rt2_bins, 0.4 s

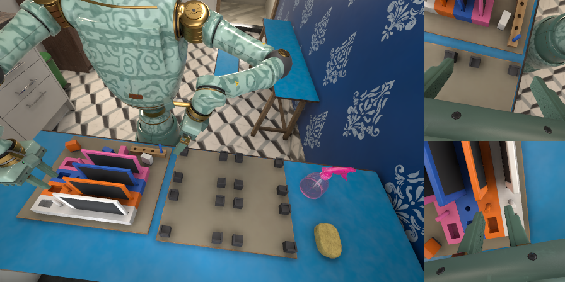R 561 -118 168, 1 18 -98, 100 5 2, 29. L 385 246 231, 0 -42 -91, -100 -1 0, 110. Base. Camera 775 354 724, -62 -1 -79, -10 99 7

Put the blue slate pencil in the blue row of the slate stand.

0 68 167 148 127 126 132 188 128 128 128 128 128 128 0 128 128 128
